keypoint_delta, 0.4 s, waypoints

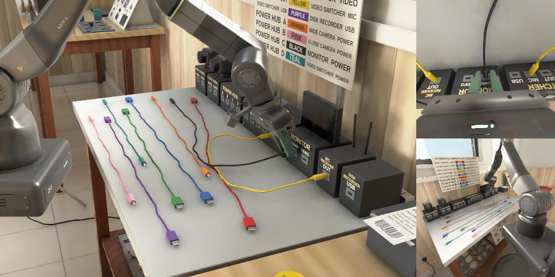R 182 481 1056, 42 89 17, -38 0 93, 21. Camera 534, 0 40 92, 100 0 0

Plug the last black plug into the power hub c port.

R491486498500500502499500501
